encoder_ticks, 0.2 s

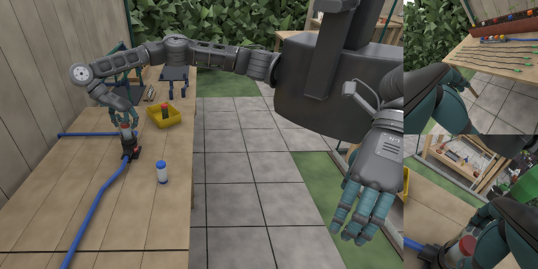R joints 107 57 -117 54 130 -112 -134, 497 -508 141, -1 -1 -100, -67 74 0, 48, tips 15 15 125, 24 78 126, 7 78 126, -10 40 66. L joints 94 64 -65 134 69 -99 80, 448 215 283, 11 -7 -99, -97 -24 -9, 96, tips 15 12 123, 21 -106 124, 4 -106 125, -13 -107 122. Torso joints 243. Camera 801 243 614, -56 -60 -57, -73 69 -1
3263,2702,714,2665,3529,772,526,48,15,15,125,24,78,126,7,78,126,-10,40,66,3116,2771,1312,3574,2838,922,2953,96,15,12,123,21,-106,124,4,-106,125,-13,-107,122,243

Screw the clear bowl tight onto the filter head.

3263,2721,723,2677,3545,797,589,31,18,53,113,22,61,122,6,60,119,-10,40,63,3116,2772,1312,3574,2839,921,2953,96,15,12,123,21,-106,124,4,-106,125,-13,-107,122,243
